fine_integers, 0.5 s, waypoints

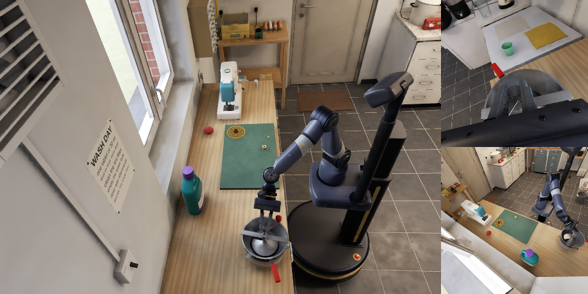R 409 493 227, 7 81 -58, 100 -9 0, 21. Base. Camera 374 1144 1371, 19 -69 -70, -98 -16 -10
40890,49264,22736,-17282,-15857,-8947,2084,0,0,0

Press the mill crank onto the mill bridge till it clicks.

40906,49059,22770,-17289,-15854,-8947,0,1,-2,0
